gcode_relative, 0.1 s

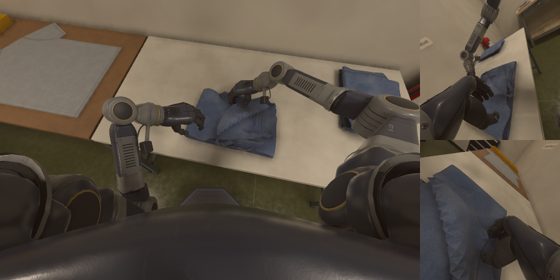R 550 -132 846, 1 3 -100, 33 94 3, 35, tips 15 22 124, 22 75 126, 4 68 125, -12 68 122, -28 90 109. L 352 60 963, 8 -25 -97, -31 91 -26, 36, tips 15 -21 124, 21 -73 126, 4 -72 125, -13 -73 122, -28 -75 109. Base. Head 0 66. Camera 92 0 1458, 40 0 -91, 0 -100 0

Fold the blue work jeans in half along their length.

T1 G91 G1 X-0.4 Y-1.4 Z-0.2 A0.0 B0.0 C0.0 S27.2
T1 M100 (thumb) 0.0 1.0 0.0
T1 M100 (index) -0.4 -2.1 -0.3
T1 M100 (middle) 0.0 -2.0 0.1
T1 M100 (ring) 0.0 -1.5 0.0
T2 G91 G1 X0.0 Y0.0 Z0.0 A0.0 B0.0 C0.0 S36.3
